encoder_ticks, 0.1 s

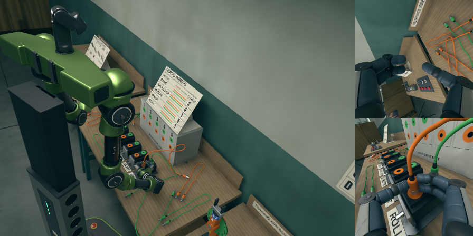R joints 21 -11 67 78 -97 -24, 415 -105 99, 74 64 -21, 64 -76 -9, 12, tips 0 -15 128, 12 12 129, -12 14 130. L joints 17 14 104 -1 -97 -2, 661 403 335, 83 25 -49, -48 -10 -87, 30, tips 0 24 130, 12 -22 130, -12 -22 130. Torso joints 816. Base. Camera -516 -884 1359, 69 43 -59, 59 -80 11
2286,1924,2807,2941,948,1780,12,0,-15,128,12,12,129,-12,14,130,2245,2204,3230,2033,943,2021,30,0,24,130,12,-22,130,-12,-22,130,816,0,0,2048

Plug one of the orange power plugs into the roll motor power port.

2286,1922,2813,2940,948,1785,0,0,3,116,12,-3,121,-12,0,122,2246,2203,3231,2033,944,2021,30,0,24,129,12,-23,130,-12,-23,130,816,0,0,2048
